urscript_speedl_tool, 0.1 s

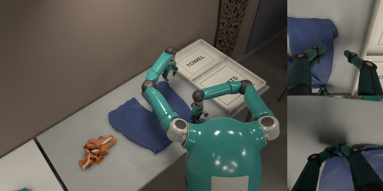R 239 1536 1040, 3 100 -4, -71 0 -70, 0, tips 0 -2 145, 12 -2 144, -12 8 149. L 85 1446 1353, 0 100 0, 81 0 58, 45, tips 0 32 146, 12 -30 147, -12 -31 147. Base. Camera 2367, -6 77 63, 100 7 0

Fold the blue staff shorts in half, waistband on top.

speedl(in_tool([-0.007, 0.013, 0.000, 0.00, 0.00, -0.04]), a=5) # right
rq_move(255) # right
set_thumb([0.000, 0.000, 0.000]) # right
set_index([0.000, 0.000, 0.000]) # right
set_middle([0.000, 0.000, 0.000]) # right
speedl(in_tool([0.000, 0.000, 0.000, 0.00, 0.00, 0.00]), a=5) # left
rq_move(163) # left
set_thumb([0.000, 0.000, 0.000]) # left
set_index([0.000, 0.000, 0.000]) # left
set_middle([0.000, 0.000, 0.000]) # left
set_base([-0.001, -0.004, -0.03])
